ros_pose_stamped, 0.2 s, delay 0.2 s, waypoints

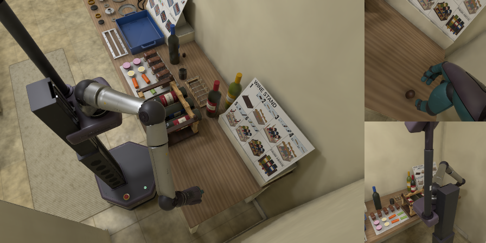R 293 -525 83, 0 0 -100, 100 -4 0, 42, tips 15 19 124, 24 75 126, 6 76 126, -10 40 66, -22 39 59. Base. Camera 165 -731 1255, 20 44 -87, 90 -45 -2
pose: {position: {x: 0.2930, y: -0.5248, z: 0.0835}, orientation: {x: -0.723, y: -0.691, z: -0.001, w: 0.001}}
gripper: {position: 0.0417}
thumb: {thumb_x: 0.0149, thumb_y: 0.0186, thumb_z: 0.1245}
index: {index_x: 0.0237, index_y: 0.0750, index_z: 0.1256}
middle: {middle_x: 0.0062, middle_y: 0.0756, middle_z: 0.1257}
ring: {ring_x: -0.0097, ring_y: 0.0400, ring_z: 0.0658}
little: {little_x: -0.0215, little_y: 0.0388, little_z: 0.0592}
base: {forward: 0.0000, left: 0.0000, turn_left: 0.000}

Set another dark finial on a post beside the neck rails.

pose: {position: {x: 0.2938, y: -0.5233, z: 0.0217}, orientation: {x: -0.723, y: -0.691, z: 0.000, w: -0.001}}
gripper: {position: 0.0416}
thumb: {thumb_x: 0.0155, thumb_y: 0.0179, thumb_z: 0.1245}
index: {index_x: 0.0237, index_y: 0.0748, index_z: 0.1255}
middle: {middle_x: 0.0062, middle_y: 0.0757, middle_z: 0.1256}
ring: {ring_x: -0.0098, ring_y: 0.0399, ring_z: 0.0658}
little: {little_x: -0.0207, little_y: 0.0389, little_z: 0.0581}
base: {forward: 0.0001, left: -0.0004, turn_left: 0.000}
